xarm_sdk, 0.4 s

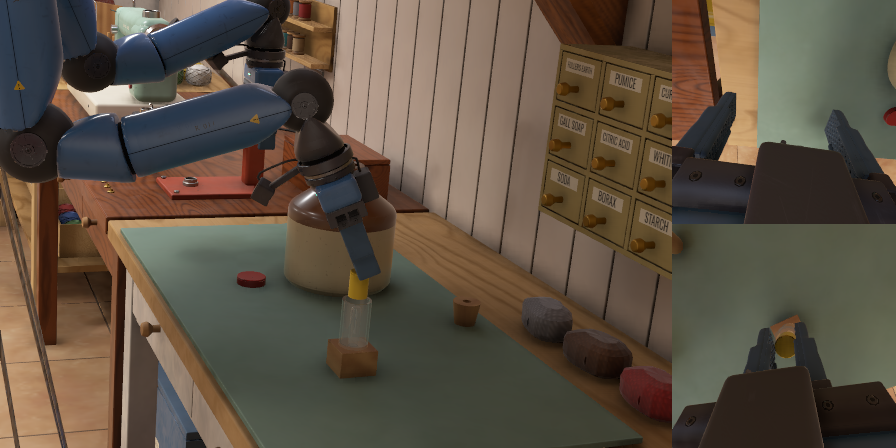R 517 -299 153, 42 -8 -91, -18 -98 0, 23. L 518 304 185, 0 0 -100, 0 -100 0, 94. Base. Camera 61 -1561 586, 30 91 -28, 95 -29 8
right.set_servo_cartesian([516.9, -298.7, 153.3, 179.9, -25.1, -10.2])
right.set_gripper_position(210)
left.set_servo_cartesian([518.0, 304.1, 184.6, -180.0, 0.0, 0.0])
left.set_gripper_position(850)
base.move(0.0, 0.0, 0.0)

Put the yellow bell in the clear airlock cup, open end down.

right.set_servo_cartesian([516.9, -298.7, 127.6, 179.9, -25.1, -10.2])
right.set_gripper_position(156)
left.set_servo_cartesian([517.9, 304.2, 184.7, -180.0, 0.0, 0.0])
base.move(0.0, -0.2, 0.0)
